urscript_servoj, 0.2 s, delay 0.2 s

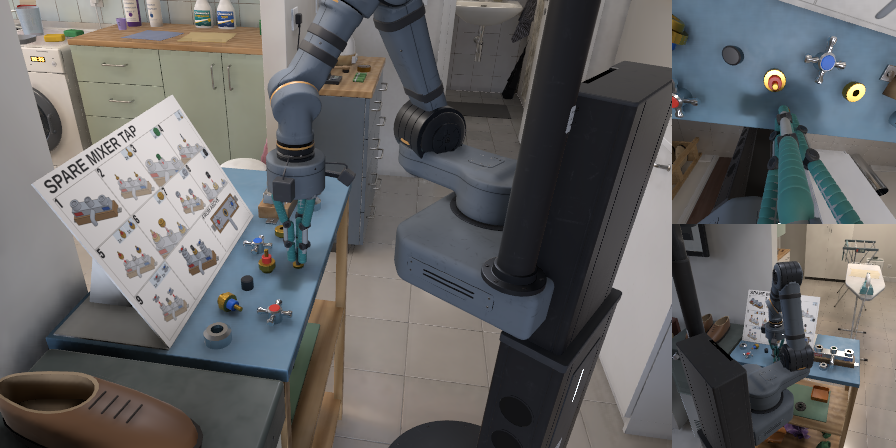R joints 4 -71 16 132 -10 38 -29, 318 236 27, 0 0 -100, 100 -5 0, 8. Torso joints 736. Base. Camera -286 796 563, 58 -64 -50, -73 -68 2
servoj([0.0632, -1.2444, 0.2719, 2.3025, -0.1749, 0.6586, -0.5074])
rq_move(239)
set_torso([0.736])
set_base([0.000, 0.000, 0.0000])

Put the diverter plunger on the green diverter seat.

servoj([0.0627, -1.2396, 0.2527, 2.2968, -0.1825, 0.6875, -0.5197])
rq_move(254)
